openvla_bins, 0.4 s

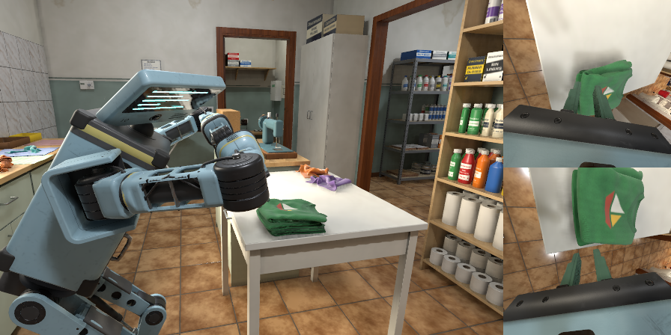R 35 110 935, 41 81 42, 80 -54 27, 24. L -8 64 1103, 47 85 24, 88 -46 -9, 24. Base. Camera 1291, 1 -97 -25

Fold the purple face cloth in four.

138 112 123 118 126 150 56 136 109 134 125 125 152 56 128 128 128
